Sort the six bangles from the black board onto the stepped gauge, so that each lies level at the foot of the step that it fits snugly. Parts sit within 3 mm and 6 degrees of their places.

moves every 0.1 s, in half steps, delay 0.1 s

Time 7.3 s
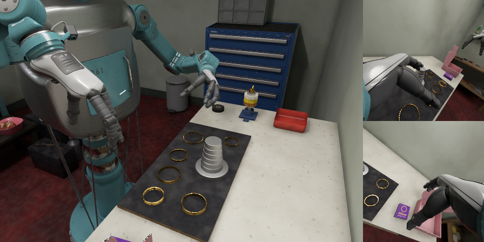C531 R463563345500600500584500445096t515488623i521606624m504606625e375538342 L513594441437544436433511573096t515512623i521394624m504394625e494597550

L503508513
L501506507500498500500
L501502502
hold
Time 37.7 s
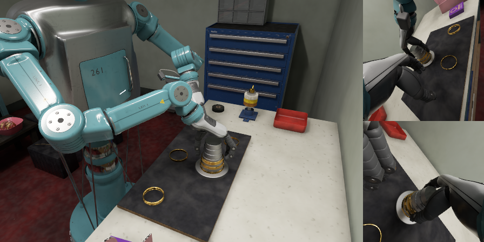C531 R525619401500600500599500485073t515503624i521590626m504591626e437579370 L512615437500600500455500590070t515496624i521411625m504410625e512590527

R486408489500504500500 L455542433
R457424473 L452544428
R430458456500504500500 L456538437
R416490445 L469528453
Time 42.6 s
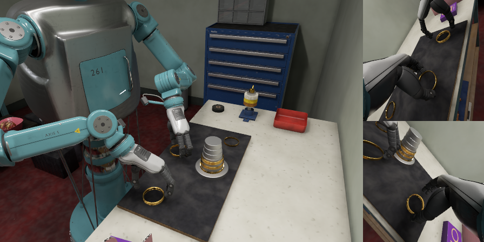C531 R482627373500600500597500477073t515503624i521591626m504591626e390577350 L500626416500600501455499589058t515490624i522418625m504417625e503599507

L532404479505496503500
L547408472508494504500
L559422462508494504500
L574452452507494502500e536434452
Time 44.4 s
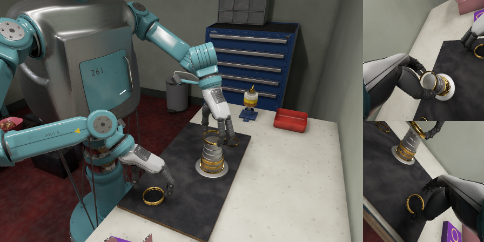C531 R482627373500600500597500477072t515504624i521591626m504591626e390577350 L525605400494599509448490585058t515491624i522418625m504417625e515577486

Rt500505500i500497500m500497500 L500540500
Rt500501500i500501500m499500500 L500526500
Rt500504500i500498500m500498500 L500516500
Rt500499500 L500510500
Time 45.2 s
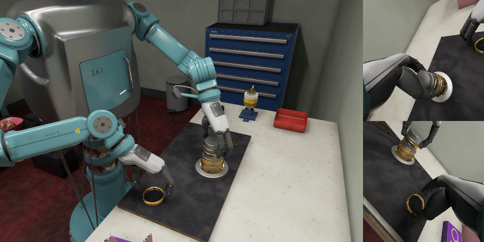C531 R482627373500600500597500477066t515507624i521587626m504588626e390577350 L525614400496600507448492585058t515491624i522418625m504417625e513582488

R500518500 L500508503489500493500
R500530500 L500512500
R500530500 L500516500
R500522500 L500516500
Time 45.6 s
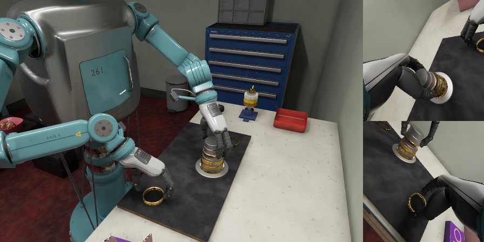C531 R482630373500600500597500477066t515507624i521587626m504588626e390578351 L525616400500600500448500585058t515491624i522418626m504417625e512585492

R500512500 L500510500
L500504500499500498500
hold
hold
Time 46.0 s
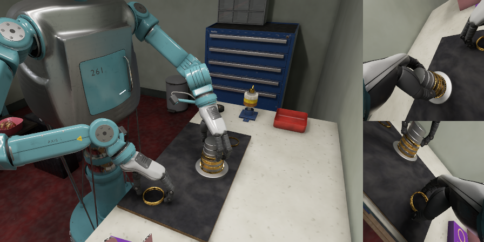C531 R482633373501600500597499477066t515507624i521587626m504587625e390579351 L525618400500600500448500585058t515491624i522418626m504417625e512586492

Rt500502500i500498500m500497500 Lt500496500i499504500m501500500
Rt500504500i500493500m500495500 Lt500499500i500501500m501500500
Ri500491500 Lt500501500i500499500m500499500
Rt500505500i500496500 Lt500501500i500499500m499499500
Ri500496500m500495500 Lt500502500i500498500m499498500
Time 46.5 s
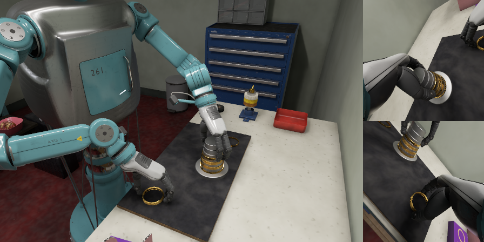C531 R482633373501600500597499477060t515508624i521581626m504585625e390579351 L525618400500600500448500585060t515492624i522417626m504417625e512586492

Rt500505500m500495500 Lt500503500i500497500m500497500
Rt501500500i501500500m500495500 Lt500504500i500496500m500495500
Rt500499500m500495500 Lt500503500i500495500
Rt500502500i500498500m500499500 Li500497500
Rt500506500i500495500
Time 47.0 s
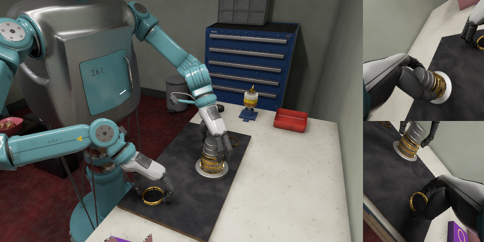C531 R483633373501600500597499477058t515509624i521580626m504582625e390579351 L525618400500600500448500585069t515495624i522412626m504412625e512586492

hold
Rt501506500
Rt501506500m500499500
R498502501500500503500 Lt500499500
Rm500498500 Lm501500500
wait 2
R498490501 L500478500
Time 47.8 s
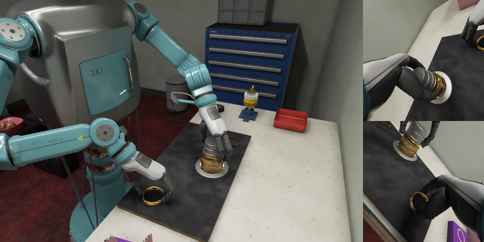C531 R482633373500600500597500477055t515511625i521580626m504581625e390579351 L525618400500600500448500585069t515495624i522411626m504411625e512586492

R504474505 L501452502500502500500
R520456512i499494499 L504422505
R537446524500498503500 L508412516501504502500
R555436535501496504500e575488500 L527434545501504502500
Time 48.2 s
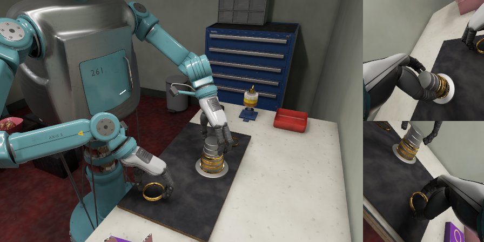C531 R484628374500600500597500477055t515511625i521580626m504581625e392578351 L525609400500600500448501586069t515495624i522411626m504411625e514583491

R565428542502494506500 L545470577500504500500e531488570
R571424545502494506500 L555506592500504500500
R572426547499496506500 L554532591501504502500
R577438550499496506500 L546558578501504502500
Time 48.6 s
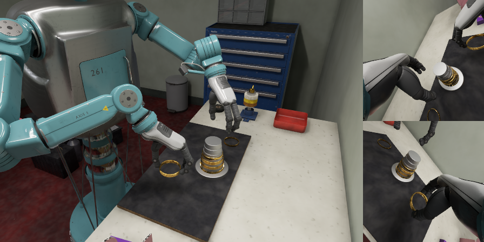C531 R497613382496600501598504480055t515510625i521580625m504580625e410575352 L534601414501600499451501587069t515495624i522411626m505411625e520580503

R583450554501496504500 L540576568500504500500
R588472560501496504500 L535588562500504500500
R587490558501496504500 L533588556500504500500
R573502549501496504500 L524574542
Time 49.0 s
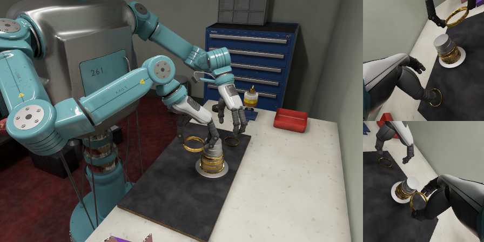C531 R514603393492600501598508483055t515510625i521580625m504580625e432571361 L542616429500600500454500589069t515495624i522411626m505411625e518584520

R553504534 L516552529500502500500
R527504517500498500500 L509526514
L504510505
hold
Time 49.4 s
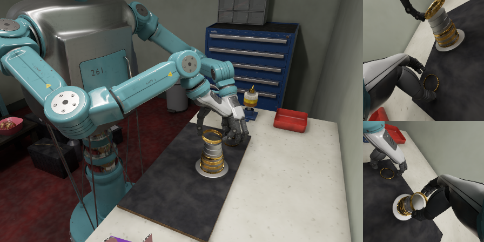C531 R525603401489599501598511485055t515510625i521580625m504580625e443569370 L546627436500600500455500589069t515495624i522411626m505411625e515587527

hold
hold
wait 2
R504504499 Lt500499500
R507510496 Lt500494500i499503500m500502500
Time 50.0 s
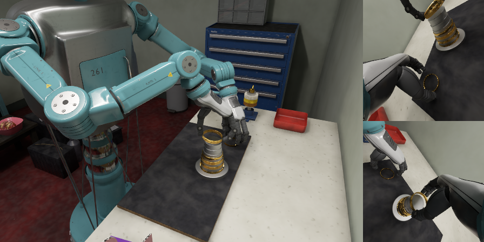C531 R525603401489599501598511486055t515510625i521580625m504580625e443569370 L546627436500600500455500589069t515495624i522411626m505411625e515587527

R506516498 Lt500497500i499502500
R503520500 Lt500497500m500501500
R501520502 Lt500495500i500503500m500503500
R500518500 Lt500498500i500501500m500501500
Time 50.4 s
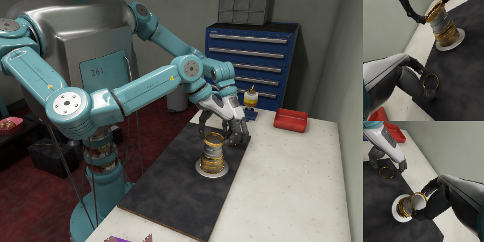C531 R526606401489599501598511486055t515510625i521580625m504580625e443570371 L546627436500600500455500589064t515492624i521413626m505413625e515587527

R500514500 Lt500501500m500502500
R500510500
R497506500499500496500
R496504501499500493500
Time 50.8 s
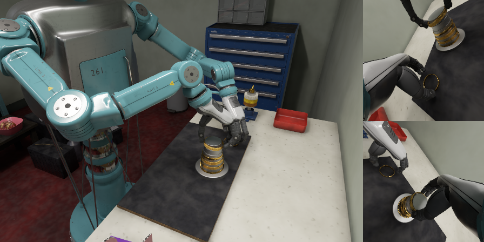C531 R526609401489599501598511486055t515510625i521579625m504580625e443571371 L546627436500600500455500589061t515491624i521415626m505415625e515587527

R494506499498500488500e483506486
R496506501499500486500 L500502500
R496508501498500488500 L500516500
R498512501 L498530501
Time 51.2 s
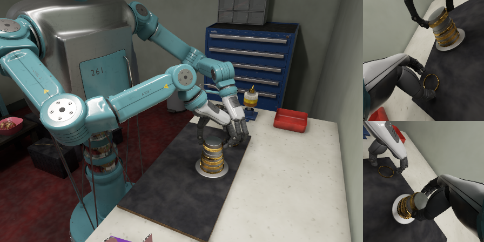C531 R526611401497600500599503486055t515510625i521579625m504580625e439573369 L547627436500600500455500589062t515491624i521415626m505415625e515587527

R500516500500500497500t499506500i500495500 L498530501
R500518500 L500522500
R500512500
L500506500
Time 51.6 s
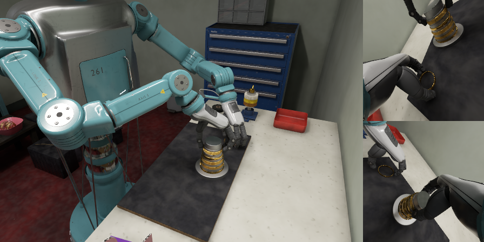C531 R526614401500600500599500486055t514510625i521580626m504580625e438575369 L546633436500600500455500589062t515491624i521415626m505415625e514589527

hold
Li501499500
Rt501504500i500496500 Lt500497500i501502500m499502500
Rt500501500i500499500 L500504500t500495500i500505500m500505500
Rt500499500i500501500m500501500
Rt500499500i500501500m500502500 Lt500495500m500505500
Rt500498500i500502500m500503500 L498504501t500495500i500505500m500505500
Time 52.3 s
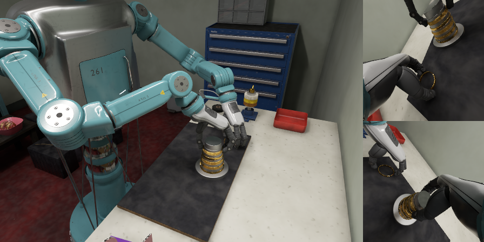C531 R526614401500600500599500486056t514509625i521580626m504580625e438576369 L547633436500600500455501589057t515490624i521417626m504419625e514589527

Rt500497500i500503500m500503500
Rt500496500i500504500m500504500 Lt500495500
Rt500498500i500505500m500504500 Lt501500500i500505500m500499500
Rt501500500
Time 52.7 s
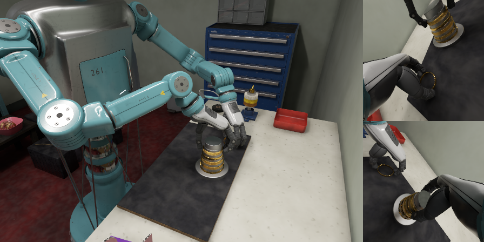C531 R526614401500600500599500486062t514507625i521583626m504584625e438576369 L546633436500600500455501589053t515488624i521418626m504422625e514589527

Li500505500
Lt500499500i500501500
Lt500494500i500503500m500502500
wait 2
Lt501494500i500504500m500502500
hold
L498502501i500504499m500503499
Li500504499
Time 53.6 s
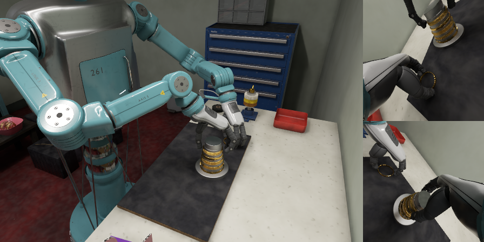C531 R526614401500600500599500486065t515507625i521587626m504587625e438576369 L546633436500600500455500589050t515486625i521421625m504422625e514589527

hold
L500502500
hold
R500498500 L500500500
R500484500 L500490500
R499464498 L499476498
R496440495 L494460489500500500500
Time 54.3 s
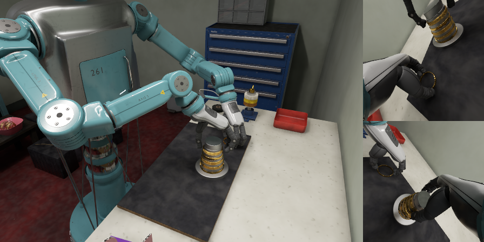C531 R526613401500600500599500486065t515507625i521587626m504587625e438575369 L546632436500600500455500589050t515487625i521421625m504422625e514588527

R486426489 L487450477501498502500
R463436474 L478436461504496502500t499494499m500503500
R439456457 L474424452505496503500
R426472447 L468418446505496503500
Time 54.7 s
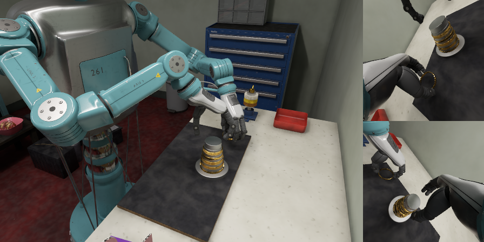C531 R522600398500600500599500486065t515507625i521587626m504587625e437570364 L544622432499600501454499589050t515487625i521421625m504422625e516586522

R423480447e430490446 L466422443505496503500
R424486446 L462436435507496502500
R428490447 L458452426507494502500e503470412
R442494457 L451474418505494503500
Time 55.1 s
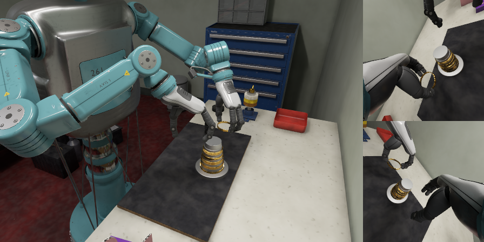C531 R506595387501600500599499486065t515507625i521587626m504587625e422569353 L536606420497600505451494587050t515486624i521421625m504422625e520581506

R459498472 L451492418504496502500
R479500487 L461502434503498500500
L473504455501498502500
L487502477
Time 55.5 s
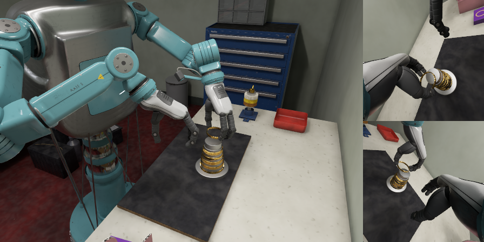C531 R497594381501600500599500486065t515507625i521587626m504587625e412568349 L527603404495599509449490585050t515486624i521421625m504422625e516577489

hold
hold
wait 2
L500500500
hold
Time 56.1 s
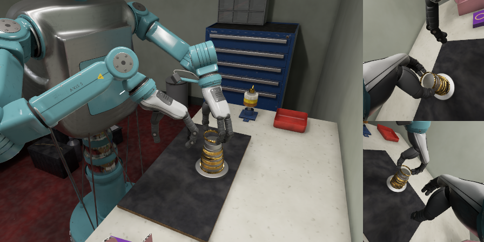C531 R497594381500600500599500486065t515507625i521587626m504587625e412568349 L525603401494599509448490585050t515486624i521421625m504422625e515577486

hold
L503506497
L505512493
L503514495
L502510499
L498506501497500497500
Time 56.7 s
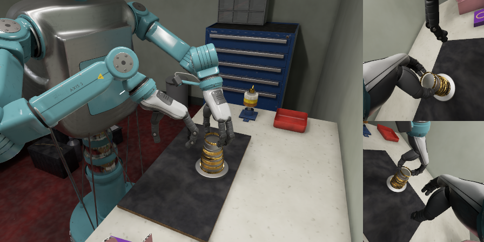C531 R497594381500600500599500486065t515507625i521587626m504587625e412568349 L526605400494599509448489585050t515486624i521421625m504422625e515577486

L497504505495500497500
L497504505491500495500
L498506504489498493500
L498510501491500495500
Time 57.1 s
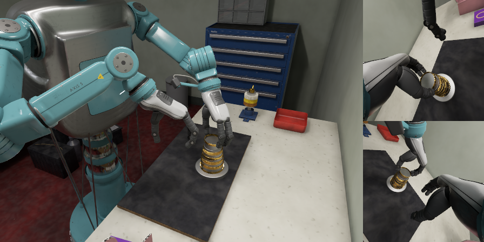C531 R497594381500600500599500486065t515507625i521587626m504587625e412568349 L525606400497600505448494585050t515486624i521421625m504422625e515579488

L500512500493500495500
L500516500
L500516500
L500510500
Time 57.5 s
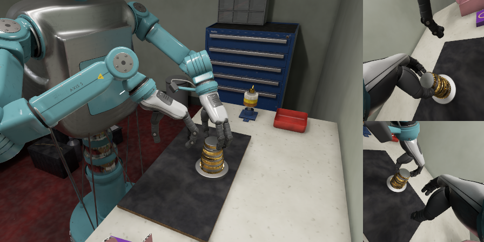C531 R497594381500600500599500486065t515507625i521587626m504587625e412568349 L525609400500600500447500585050t515486624i521421625m504422625e514582491

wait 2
Lt500497500i500501500m500502500
Lt500501500i500501500m500501500
L500502500i500499500m500499500
Lt500502500i500498500m500498500
Lt500502500i500497500m500497500
Lt500503500i500497500m500497500
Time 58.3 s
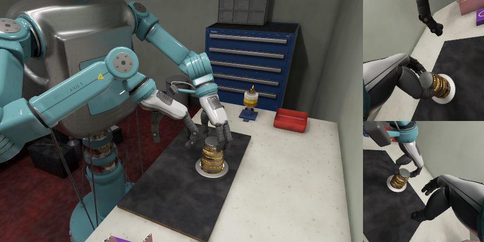C531 R497594381500600500599500486065t515507625i521587626m504587625e412568349 L525610400500600500447500585053t514488624i521420625m504421625e514583491

L500500500t500506500i500493500m500492500
hold
hold
Lt501501500
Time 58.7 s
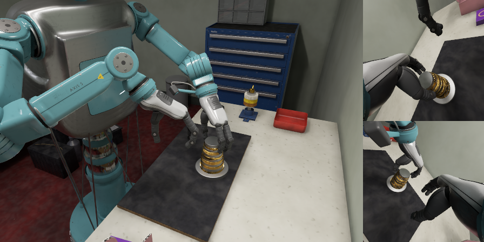C531 R497594381500600500599500486065t515507625i521587626m504587625e412568349 L525610400500600500447500585066t514494624i521413625m504413625e514583491

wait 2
L500490500
L500470500
L504450515
L509438542
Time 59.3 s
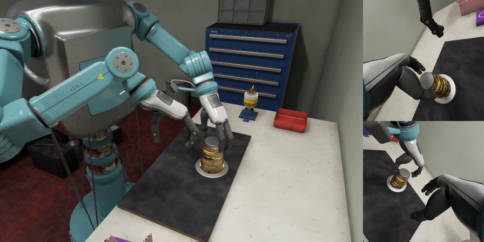C531 R497594381500600500599500486065t515507625i521587626m504587625e412568349 L525608400500600500447500585067t515494624i521413625m504412625e514582491

L514444571
L519460590e530490574
L521476602
L522484606
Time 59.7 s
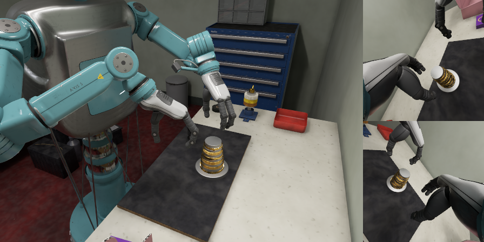C531 R497594381500600500599500486065t515507625i521587626m504587625e412568349 L528596413501600499447501585067t515494624i521412625m504412625e519579501

R500500500 L519490593
L516494570
L510498544
L505500519
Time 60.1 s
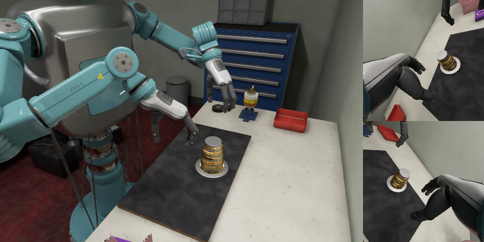C531 R497594381500600500599500486065t515507625i521587626m504587625e412568349 L532594432501600499448501585067t515494624i521412625m504412625e522579518

hold
hold
hold
hold
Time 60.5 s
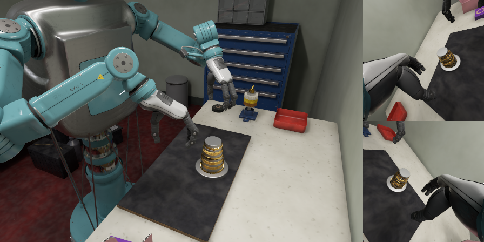C531 R497594381500600500599500486065t515507625i521587626m504587625e412568349 L533594435500600500447500585067t515494624i521412625m504412625e522579520

hold
hold
hold
hold
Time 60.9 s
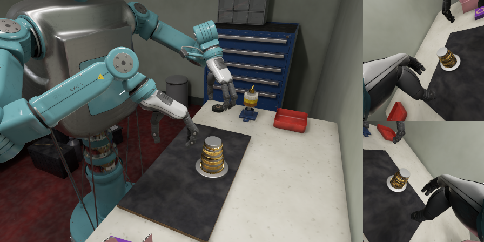C531 R497594381500600500599500486065t515507625i521587626m504587625e412568349 L533594435500600500447500585067t515494624i521412625m504412625e522579520

hold
hold
hold
hold
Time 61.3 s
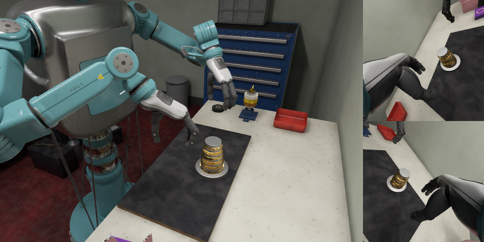C531 R497594381500600500599500486065t515507625i521587626m504587625e412568349 L533594435500600500447500585067t515494624i521412625m504412625e522579520

done
